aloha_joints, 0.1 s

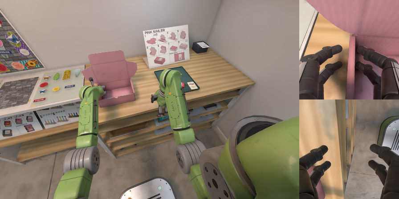R joints 6 -27 87 62 128 147 -62, 490 -210 884, 17 10 -98, -98 0 -17, 81, tips 18 -48 147, 18 48 147, -18 49 147, -18 -48 147. L joints -8 14 43 47 11 -64 116, 777 125 859, 76 -1 -65, -2 -100 0, 28, tips 18 23 147, 18 -21 147, -18 -21 146, -18 21 147. Torso joints 618. Base. Head -19 50. Camera 106 -26 1461, 61 -21 -77, -32 -95 0
[-0.137, 0.252, 0.758, 0.812, 0.193, -1.123, 2.017, 0.22, 0.018, 0.023, 0.147, 0.018, -0.021, 0.147, -0.018, -0.021, 0.146, -0.018, 0.021, 0.147, 0.103, -0.467, 1.513, 1.082, 2.237, 2.564, -1.085, 0.64, 0.018, -0.048, 0.147, 0.018, 0.048, 0.147, -0.018, 0.049, 0.147, -0.018, -0.048, 0.147, 0.618, 0.000, 0.000, 0.000, -0.329, 0.869]

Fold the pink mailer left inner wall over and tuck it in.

[-0.137, 0.233, 0.779, 0.829, 0.202, -1.143, 2.021, 0.32, 0.018, 0.029, 0.147, 0.018, -0.028, 0.147, -0.018, -0.028, 0.146, -0.018, 0.028, 0.147, 0.104, -0.468, 1.513, 1.082, 2.237, 2.564, -1.085, 0.64, 0.018, -0.048, 0.147, 0.018, 0.049, 0.147, -0.018, 0.049, 0.147, -0.018, -0.048, 0.147, 0.618, 0.000, 0.000, 0.000, -0.328, 0.869]
